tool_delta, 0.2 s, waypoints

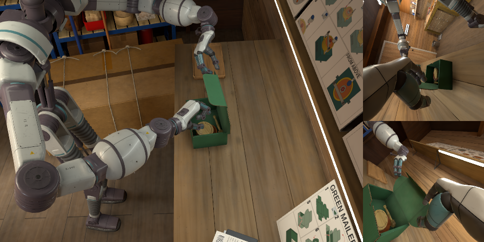R 32 1070 1014, 56 77 31, 46 -60 65, 23, tips 21 28 153, 22 89 155, 9 54 93. L 85 1096 1358, 44 73 -52, 62 17 77, 47, tips 21 -25 154, 34 -92 155, 9 -92 155. Base. Camera 1278, -4 73 68, 100 5 0

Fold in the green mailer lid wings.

R489494498503506491499t500500500i500501500m500500499 L500500500500500500501t500499500m500500500 B500500500
